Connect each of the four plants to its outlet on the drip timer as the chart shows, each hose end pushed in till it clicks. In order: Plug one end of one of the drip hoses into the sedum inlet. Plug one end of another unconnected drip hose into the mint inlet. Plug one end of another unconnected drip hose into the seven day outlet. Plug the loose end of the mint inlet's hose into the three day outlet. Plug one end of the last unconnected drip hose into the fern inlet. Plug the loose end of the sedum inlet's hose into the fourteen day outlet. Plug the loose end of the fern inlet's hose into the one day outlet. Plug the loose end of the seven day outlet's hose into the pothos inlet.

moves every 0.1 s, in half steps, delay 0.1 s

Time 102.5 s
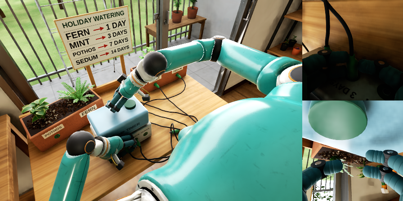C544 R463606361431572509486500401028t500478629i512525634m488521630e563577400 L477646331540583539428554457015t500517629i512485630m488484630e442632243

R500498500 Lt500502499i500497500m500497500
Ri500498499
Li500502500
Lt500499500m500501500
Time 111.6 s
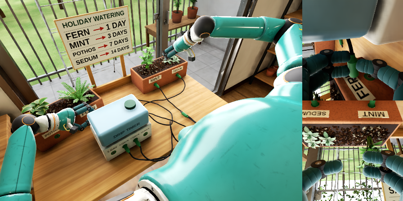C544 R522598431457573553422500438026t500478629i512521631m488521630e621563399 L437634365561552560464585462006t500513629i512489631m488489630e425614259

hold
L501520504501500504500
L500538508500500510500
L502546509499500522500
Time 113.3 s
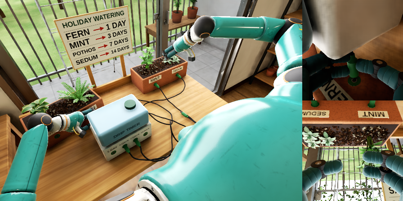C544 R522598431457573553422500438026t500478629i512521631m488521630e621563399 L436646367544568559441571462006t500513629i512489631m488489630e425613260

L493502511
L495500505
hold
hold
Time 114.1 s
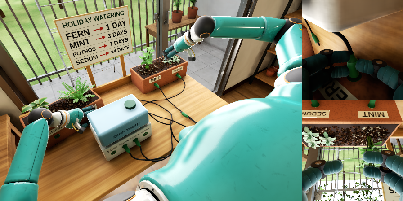C544 R522598430457573553422500438026t500478629i512521631m488521630e621563399 L434646371543571555439568460006t500512629i512489631m488489630e424612266

L494502501500500502500
L501502494
L504502493i500514491m500516492
hold
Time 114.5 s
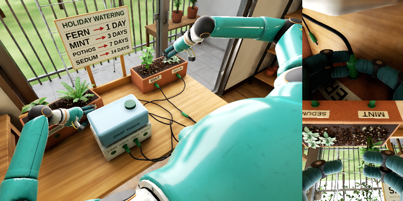C544 R522598431457573553422500438026t500478629i512521631m488521630e621563399 L433646371542573554438567459006t500512629i512489631m488489631e424611267

hold
L500502498m500515492
L500502500500500498500t500490493i500508494m500510495
L498502500t500501498i500498498m500499499
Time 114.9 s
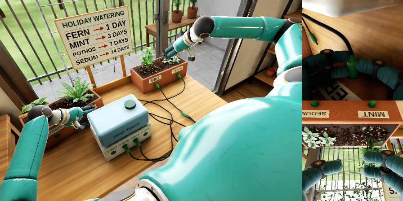C544 R522599431457573553422500438026t500478629i512521631m488521630e621563399 L433646371542573554438567459006t500512629i512489631m488489631e424611267

Lt500509501i500490499m500491500
L496504499t500511502i500489499m500489500
L498502500t500510501i500490500m500489500
Lt500504500i500495500m500495500
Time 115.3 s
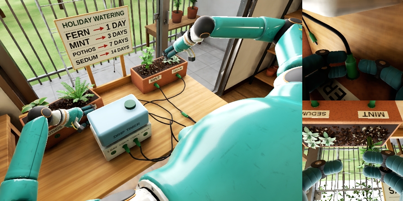C544 R522598431457573553422500438026t500478629i512521631m488521630e621563399 L433646371543572555438567459015t500516629i512485630m488485630e424611267

Li500499500m500499500
Lt500499500i500501500
L500500500
R499502494494488492500 L496494491m500501500
R501504480483466477500 L488484473
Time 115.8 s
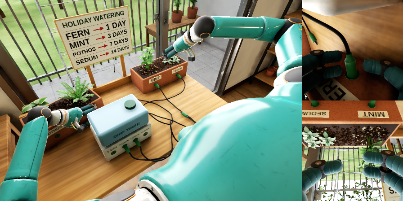C544 R522598431457573553422500438026t500478629i512521631m488521630e621563399 L433646371543572555438567459027t500522630i512479630m488478630e424611267

R502504464476446472500 L473478450500500502500
R506508450473438473500 L458480435501500502500
R508516440475432476500 L455466436503498505500e482470436
R509522434476424480500 L464438453502496509500
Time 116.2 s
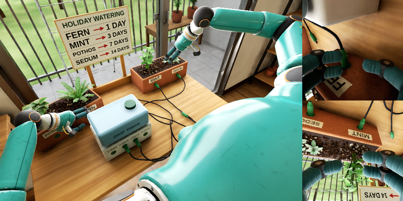C544 R523600423459587526448501415026t500478629i512521631m488521630e620560399 L427642362542572555438567460026t500522630i512479630m488479630e422609258

R514528433479420485500 L483412476503494513500
R518534430483418492500 L504400499505494515500
R520538431488416497500 L522396513504494517500
R522542431493416503500e500522500 L532398520506492520500
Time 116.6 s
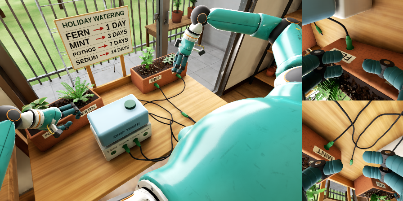C544 R526607408466594490503491400026t500478629i512521631m488521630e619563400 L423625356533574559433562459026t500522630i512479630m488479630e418599250

R523548429499414506500 L543406518507490522500
R523550429504414509500 L552418514509488525500
R520552431510414511500 L555438509510488527500
R520554431516416510500 L552458506509490525500
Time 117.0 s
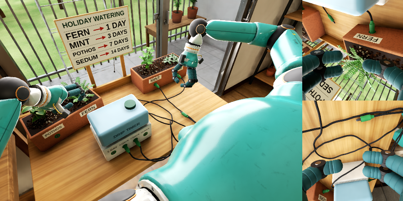C544 R531617392477593470562490422026t500478629i512521631m488521630e619569400 L431605360515575564427552456026t500522630i512479630m488479630e414589253

R519554428521416509500e487522503 L538478505507494516500
R517552426525418506500 L518492502504498507500
R514550423530422503500
R511546425531426499500 L500500500500500500500
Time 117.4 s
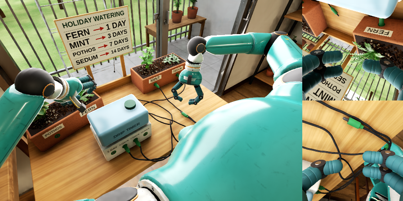C544 R536627379489595472594502467026t500478629i512521631m488521630e616575400 L439599361502573568423544455026t500522630i512479630m488479630e413586257

R509542434528436496500 L500500500
R505540452521450497500
R502530472513468497500
R503514488
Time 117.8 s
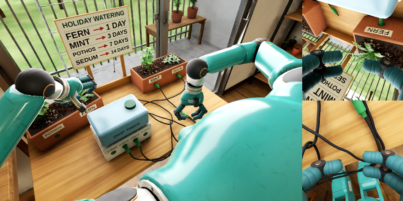C544 R538638363500600492597502523026t500478629i512521631m488521630e605582402 L439599361501573568423544454026t500522630i512479630m488479630e413586257

hold
R500500500500500500500
hold
R499512496502496500500
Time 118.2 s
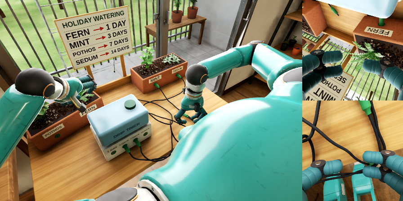C544 R539640362501600495596500529026t500478629i512521631m488521630e603584402 L439599361501573568423544455026t500522630i512479630m488479630e413586257

R501532488504490501500
R501546486506486501500
R502548490508490502500
R501538494
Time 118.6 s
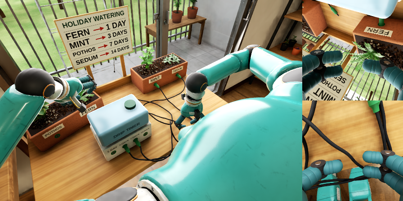C544 R539647360501600498593500536026t500478629i512521631m488521630e601588402 L439599361501573568423544454026t500522630i512479630m488479630e413586257

R500524498
R500512500
hold
hold
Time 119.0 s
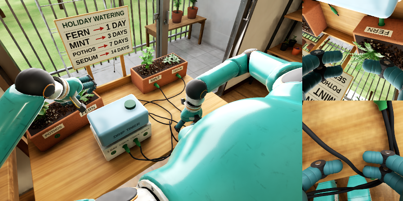C544 R539652360500600500593500536026t500478629i512521631m488521630e601591400 L439599361501573568423544455026t500522630i512479630m488479630e413586257

hold
R500500500
Rt500504500i500495500m500495500
R500502500
Rt500504500i500495500
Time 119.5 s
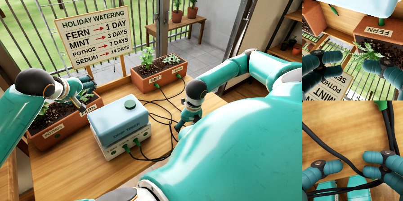C544 R539652360500600500593500536025t500478629i512521631m488520630e601591400 L439599361501573568423544455026t500522630i512479630m488479630e413586257

R500502500t500503500i500495500m500495500
Rt500503500i500495500m500495500
Rt500503500i500495500m500495500
Rt500503500i500495500m500495500
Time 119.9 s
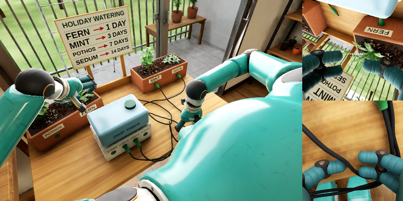C544 R539652360500600500593500536014t500483630i512514631m488515630e601592400 L439599361501573568423544455026t500522630i512479630m488479630e413586257

Rt500504500i500495500m500495500
Rt500504500i500495500m500495500
Rt500504500i500495500m500495500
Rt500504500i500495500m500495500
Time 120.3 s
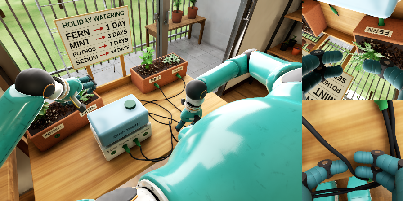C544 R539652360500600500593500536007t500486630i512509631m488510631e601592400 L439599361501573568423544455026t500522630i512479630m488479630e413586257

Rt500505500i500495500m500494500
Rt500505499i500495499m500494499
Rt500501499i500495500m500493499
Rt500506496i500495497m500493496
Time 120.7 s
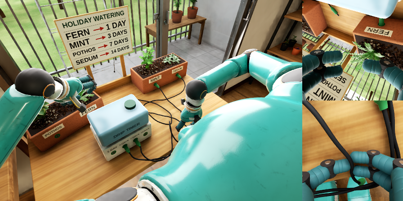C544 R539652360500600500593500536000t500490631i512504631m488507633e601592400 L439599361501573568423544455026t500522630i512479630m488479630e413586257

Rt500513491i500491493m500489492
Rt500519486i500487490m500485489
Rt500518487
Rt500515489
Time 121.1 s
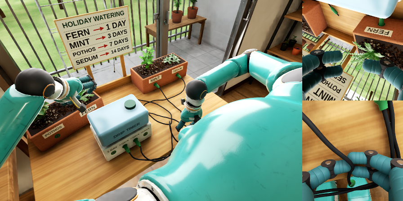C544 R539652360500600500593500536000t500492629i512500629m488505631e601592400 L439599361501573568423544455026t500522630i512479630m488479630e413586257

Rt500512491i500494496m500487493
hold
hold
hold
